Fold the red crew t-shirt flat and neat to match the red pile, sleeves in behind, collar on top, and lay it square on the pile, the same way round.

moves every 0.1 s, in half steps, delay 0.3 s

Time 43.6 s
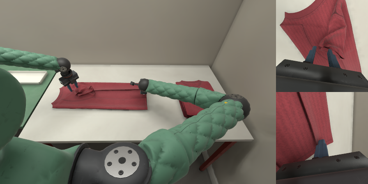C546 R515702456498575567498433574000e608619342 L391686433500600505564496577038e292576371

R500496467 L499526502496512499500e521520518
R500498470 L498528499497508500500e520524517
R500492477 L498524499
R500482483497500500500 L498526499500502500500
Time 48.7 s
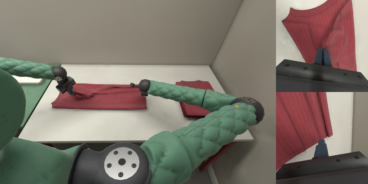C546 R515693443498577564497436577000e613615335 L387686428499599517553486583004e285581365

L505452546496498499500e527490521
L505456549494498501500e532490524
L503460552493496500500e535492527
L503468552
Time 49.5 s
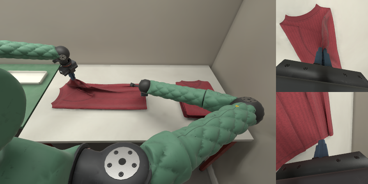C546 R515693443498577564497436577000e613615335 L390670447500600509550492587004e293574371

L499486564494498501500e549516537
L499492562496498499500e549520537
L499496562e551520536
L497500560498498499500e551526536
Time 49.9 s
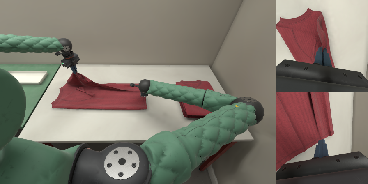C546 R515693443498577564497436577000e613614335 L390666461499600504548496588004e300575377

L497504558497500500500e553528535
L499506552e553528535
L499508542500500500500e547528531
L497506533e541524526
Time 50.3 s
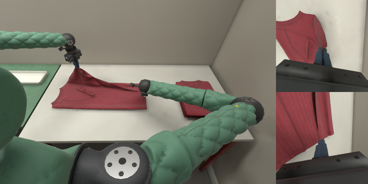C546 R515693443498577564497436577000e613614335 L390666474500600501547499588004e308577382

L498502523500500500500
L498500513
L498500506
hold
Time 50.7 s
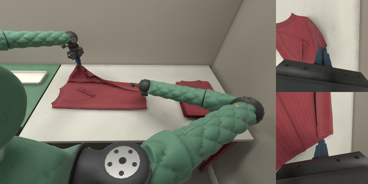C546 R515694443498577564497436577000e613614335 L390668483500600500547500588004e314580385

hold
hold
hold
hold
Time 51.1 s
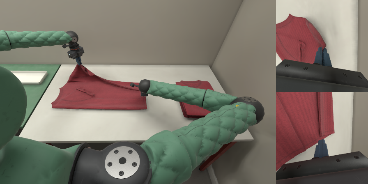C546 R515693443498577564497436577000e613614335 L390669484500600500547500588004e315580386

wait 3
R492494497498504503540
R485492496496508505540
R477488498494514508540
R470486497493518510540
R460484497490522513540
R455482496489524514524e468504549
R452482497486526515500
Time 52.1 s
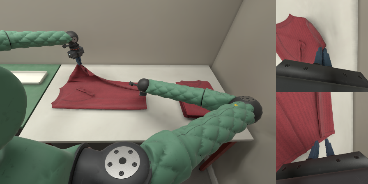C546 R512692443499579562506438579042e611615338 L390669484500600500547500588004e314580386

R451482498486526515500
R450484497488526516500
R450484497489526514500
R447486497489526514500 L500496497
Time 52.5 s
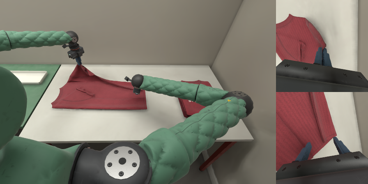C546 R503689443501584555526447581074e606616347 L390669484500600500547500588004e315580386

R444486498488526516500
R447490497486526515500e455512549
R444492498486526515500e457512547
R441494498489526514500e455514546
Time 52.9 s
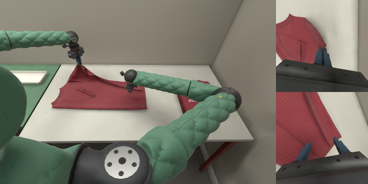C546 R493687443501588547547458578074e599618355 L390669484500600500547500588004e315580386

R441496498489528514500
R441496498489532512500
R438496499490534510500
R438498499491534508500
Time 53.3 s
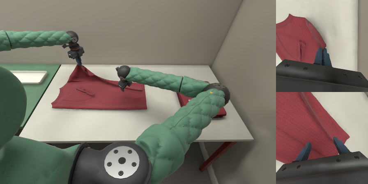C546 R481686443499592539565471570074e591620363 L390669485500600500547500588004e315580386

R436498499492534507500
R433498499491534506500
R430498500490534507500
R430498500491534508500e429520544
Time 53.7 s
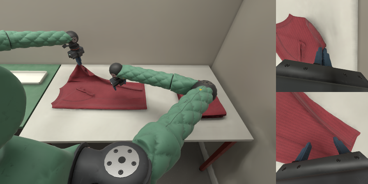C546 R467686443502595531584482551074e580625372 L390669485500600500547500588004e315580386

R430500500492534507500
R430500500492536507500
R428502499491536508500
R430500500491534508500
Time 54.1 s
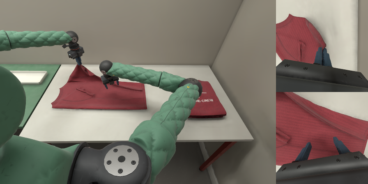C546 R454686443503597525594489533074e567628381 L390669485500600500547500588004e315580386

R430500500491534508500
R434500501491534508500
R434500501491534508500
R440500500490534507500
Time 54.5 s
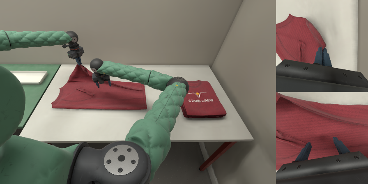C546 R439687444503598517600495508074e553633387 L390669485500600500547500588004e315580386

R442500501492534507500
R444502501492532507500
R444506501492528504500
R444512501493524502500
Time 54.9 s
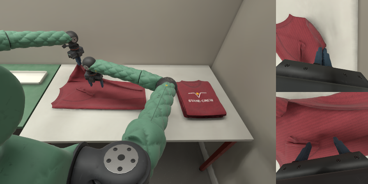C546 R426688444501600509598501483074e540638391 L390669484500600500547500588004e314580386

R444516501496522502500
R449522501496522502500
R459524501494522501500
R476526499496518499500
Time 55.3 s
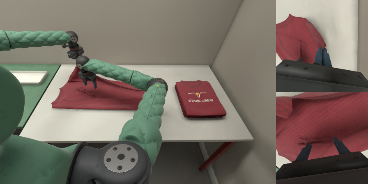C546 R412691445500600503592501462074e528642393 L389669484500600500547500588004e314580386

R490524497497514500500
R497526498
R501524498
R501524498
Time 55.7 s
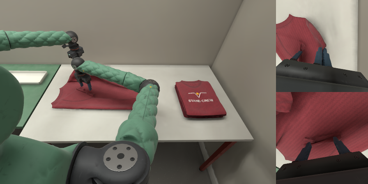C546 R406696445500600500587500450074e521646393 L389669485500600500547500588004e315580386

R501522498
R501518498
R503512500
hold
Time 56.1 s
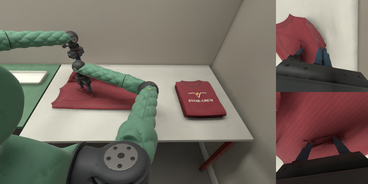C546 R406702445500600500586500449074e521648392 L390669484500600500547500588004e314580386

hold
hold
hold
hold
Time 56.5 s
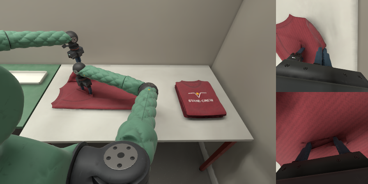C546 R406705445500600500586500449074e521649392 L389669484500600500547500588004e314580386

R504496498
hold
hold
R502498497
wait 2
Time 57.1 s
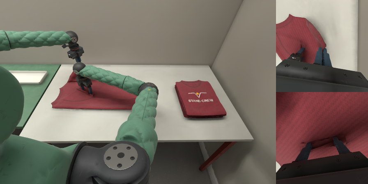C546 R406705445500600500586500449074e521649392 L390669484500600500547500588004e314580386

R503496500
R505496504
R508496509
R509498512
R509498512
R508496509
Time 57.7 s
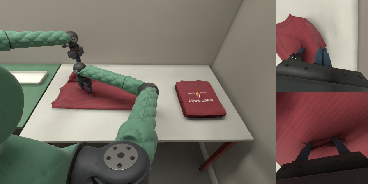C546 R407705446500600500586500449074e521649392 L389669484500600500547500588004e314580386

R508496509
R505496506
R505490504
R503482500
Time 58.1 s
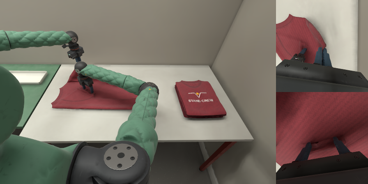C546 R408705449500600500586500449074e522649392 L389669484500600500547500588004e314580386

R504470498
R507460498
R514452495500496500500
R518454493500494500500
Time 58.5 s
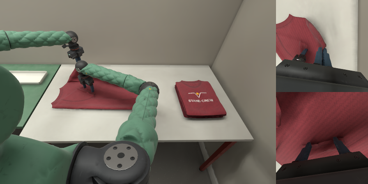C546 R409702450500600500586500449074e522647392 L389669484500600500547500588004e314580386

R515468494500496500500
R508486496500498500500
hold
hold
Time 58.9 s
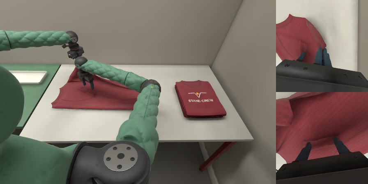C546 R411694449500600500587500451074e525643393 L390669484500600500547500588004e314580386

R514494495500498500470 L502494494
R529490492500496500500 L503490490
R548486489500494500500 L502484484
R564482485500492500500 L501482478503498500500
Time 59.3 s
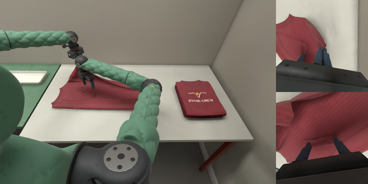C546 R412693449500600500588500452074e526643393 L389669484500600500547500588004e314580386

R574480481500490500500 L501480473504498501500
R578480479500488500500 L500480467504500501500
R578482479500488500500 L501480458506500499500e486496492
R580482480500488500500 L502484454507500500500e482490487
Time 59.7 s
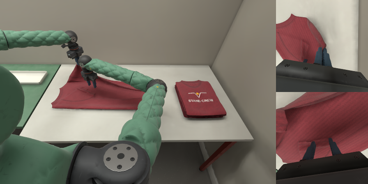C546 R422691447500600500590500456044e538642390 L390667481500600502547499588004e311578384

R578484479500488500500e564488475 L502488451507500500500e481494488
R581486479498490499500e563486473 L501494448509500502500e480498487
R581490479497490500500e560490470 L501498446512500501500e476498485
R580492478499488502500 L503502442513500500500e475502483
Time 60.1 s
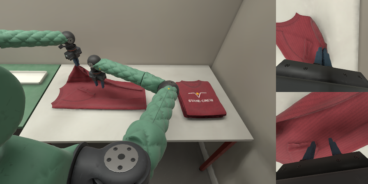C546 R439687443500600501593500464044e553639385 L389663473500600507547494588004e304574379

R580494478500488500500 L502504441514500501500e475502483
R580496478500488500500 L502506441514500501500e476504485
R581498476498488499500 L499510442514500501500e481500486
R578498476498488499500 L502514444513500500500
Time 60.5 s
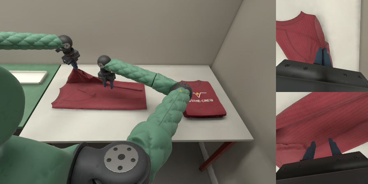C546 R457686438499600500596501473044e568636377 L390664460499599517547486587004e297571373

R581498476500488500500 L501522446514500501500
R581498476500488500500 L501528446516500499500
R577498475500488500500 L501530448514500501500
R578496474500488500500 L499534452513500500500
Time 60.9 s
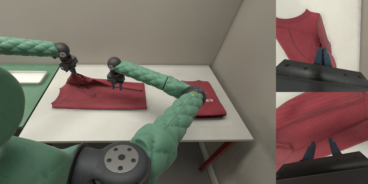C546 R472686434500600500598500481044e582634367 L390667450499597526547478585004e291571369

R579496475500488500500 L501536456513500500500
R581498473498488499500 L500538457514500501500e496524502
R578498474498488499500 L499538462514500501500
R577498471500488500500 L498542463513500500500
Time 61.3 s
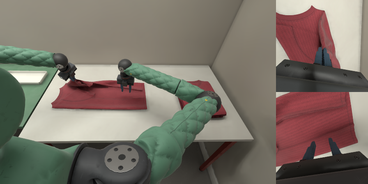C546 R491686428499600500600501491044e595631356 L390675439499593537547468582004e286575366

R571496473500488500500 L500540467513500500500
R562496477500490500500e533480460 L499538472513500500500
R552498481500492500500 L499540472510500500500
R532498487 L498538476510500500500
